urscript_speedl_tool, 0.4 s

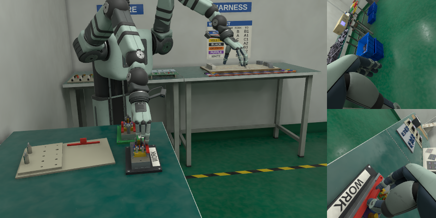R -63 348 877, 1 100 1, 13 1 -99, 10, tips 13 24 104, 13 54 105, 6 38 54, -8 36 49. L 311 180 1357, 0 100 0, -66 0 75, 81, tips 13 10 103, 18 -89 104, 3 -89 105, -11 -90 102. Base. Camera 416, -1 27 96, 100 3 0

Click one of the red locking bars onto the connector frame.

speedl(in_tool([-0.001, -0.002, 0.010, 0.00, -0.01, 0.00]), a=5) # right
rq_move(255) # right
set_thumb([0.000, 0.000, 0.000]) # right
set_index([0.000, 0.000, 0.000]) # right
set_middle([0.000, 0.000, 0.000]) # right
set_ring([0.000, 0.000, 0.000]) # right
speedl(in_tool([0.000, 0.000, 0.000, 0.00, 0.00, 0.00]), a=5) # left
rq_move(0) # left
set_thumb([0.000, 0.000, 0.000]) # left
set_index([0.000, 0.000, 0.000]) # left
set_middle([0.000, 0.000, 0.000]) # left
set_ring([0.000, 0.000, 0.000]) # left
set_base([0.000, 0.000, 0.000])
